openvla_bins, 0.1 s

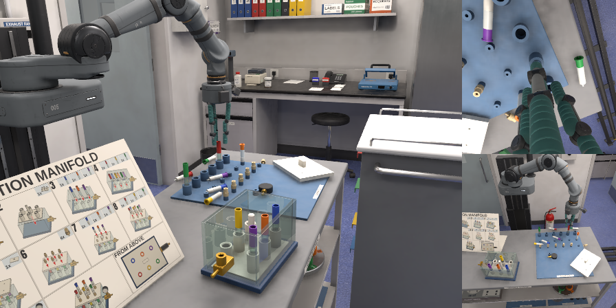R -44 -50 1411, 2 95 31, -99 -1 11, 32. Base. Camera 509, -3 -95 -31

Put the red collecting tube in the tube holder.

128 132 129 128 128 128 63 128 128 128
